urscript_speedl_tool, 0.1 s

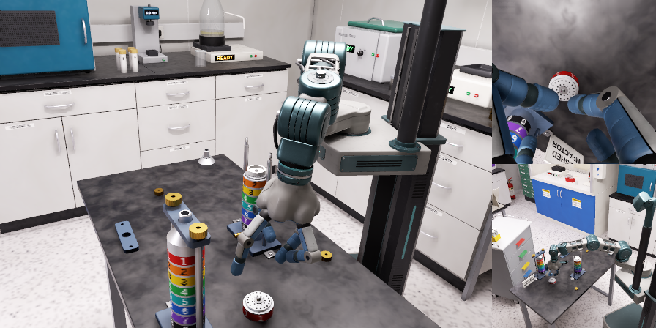R 78 461 604, -9 99 -5, 50 0 -87, 47, tips 0 -33 128, 3 0 153, 0 33 127, -87 0 157. Base. Camera 573, 2 42 91, 100 -4 0

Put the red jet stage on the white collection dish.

speedl(in_tool([0.003, 0.004, 0.042, 0.00, 0.00, 0.00]), a=5)
rq_move(181)
set_thumb([0.000, 0.000, 0.000])
set_index([0.000, 0.000, 0.000])
set_middle([0.000, 0.000, 0.000])
set_ring([0.000, 0.000, 0.000])
set_base([0.000, 0.000, 0.00])
